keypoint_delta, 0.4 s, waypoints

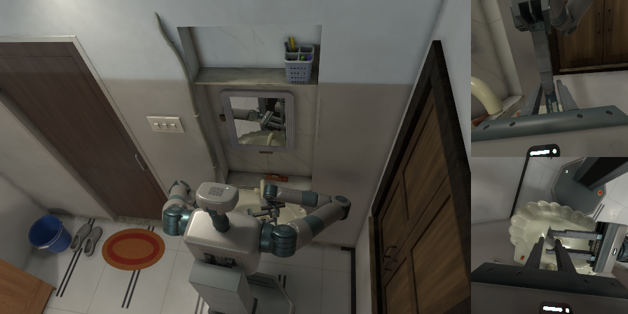R -34 1823 898, 2 100 1, -100 3 -9, 29. L -38 1835 897, 99 -1 14, 14 1 -99, 38. Base. Camera 2827, -11 80 58, 99 14 0

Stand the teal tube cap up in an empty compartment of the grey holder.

R500499500495501500505501501 L500496500499500508501499492 B500500500
